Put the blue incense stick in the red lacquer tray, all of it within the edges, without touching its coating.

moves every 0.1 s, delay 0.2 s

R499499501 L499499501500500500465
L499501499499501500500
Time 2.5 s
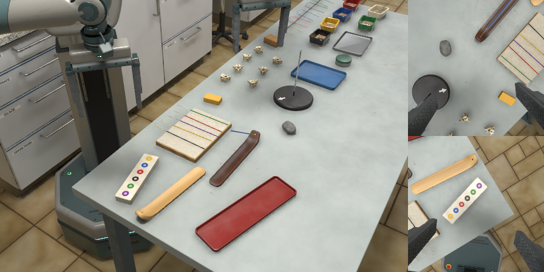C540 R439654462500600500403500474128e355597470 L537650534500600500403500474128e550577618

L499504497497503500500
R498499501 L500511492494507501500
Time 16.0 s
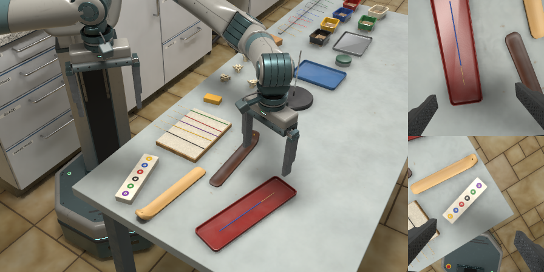C540 R439654462500600500403500474128e355597471 L537686453502600501436500577128e525638535

hold
hold
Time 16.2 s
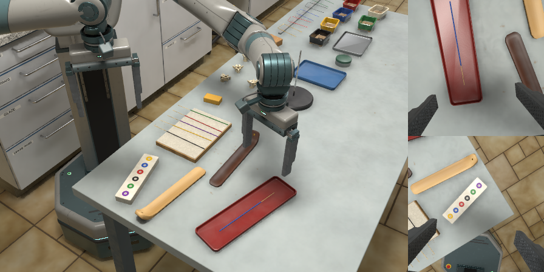C540 R439654462500600500403500474128e355597471 L537686453502600501436500577128e525638535

hold
hold
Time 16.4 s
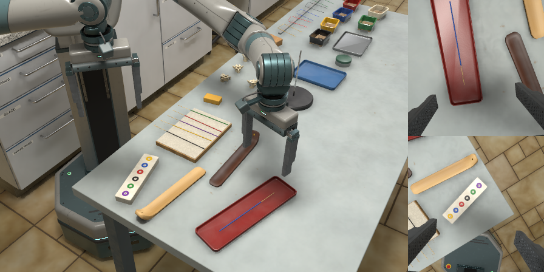C540 R439654462500600500403500474128e355597471 L537686453502600501436500577128e525638535

done
